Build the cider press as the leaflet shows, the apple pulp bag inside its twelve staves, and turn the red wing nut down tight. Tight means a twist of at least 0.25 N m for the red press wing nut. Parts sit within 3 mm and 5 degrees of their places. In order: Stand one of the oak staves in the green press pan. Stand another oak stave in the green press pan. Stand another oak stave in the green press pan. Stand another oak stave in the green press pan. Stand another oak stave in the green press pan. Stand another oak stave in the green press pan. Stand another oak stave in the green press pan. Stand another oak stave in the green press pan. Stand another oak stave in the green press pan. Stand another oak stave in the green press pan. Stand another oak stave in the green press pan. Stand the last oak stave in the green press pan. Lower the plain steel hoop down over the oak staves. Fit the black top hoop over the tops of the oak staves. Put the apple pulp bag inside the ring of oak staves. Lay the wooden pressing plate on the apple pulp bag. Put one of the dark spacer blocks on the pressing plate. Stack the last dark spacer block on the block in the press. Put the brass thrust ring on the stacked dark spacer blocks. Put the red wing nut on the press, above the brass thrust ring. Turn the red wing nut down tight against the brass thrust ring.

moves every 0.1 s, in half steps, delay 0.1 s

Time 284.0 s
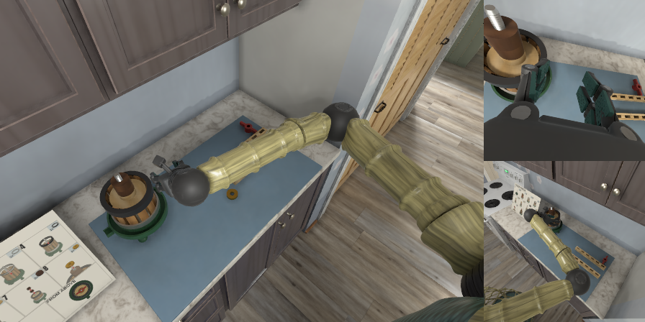C552 R445671371453564560579501561062e575645402

R582560535501514498500e569536515
R578564533501514498500
R576562534500514500500
R576566534500512500500
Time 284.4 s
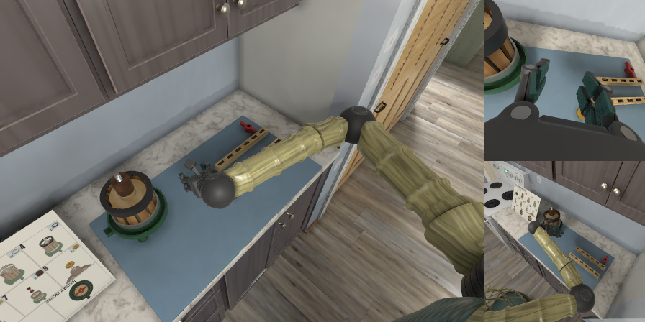C552 R465685380460564565585500552062e591652406

R574568533500512500500
R573570530501512498500
R569570529501510498500e562532499
R554570523498508499500
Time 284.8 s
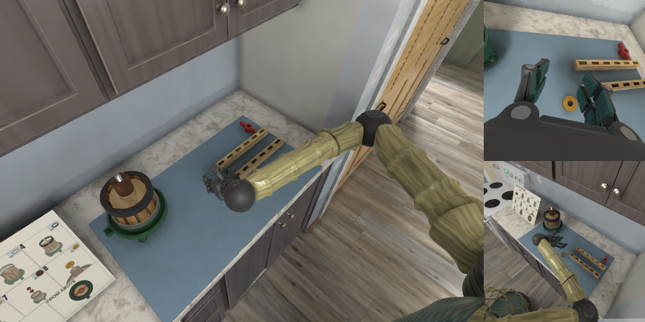C552 R479698386465564568589501545062e606657407

R535564515500506500500
R517546506500504500500
R506530502
R500512500
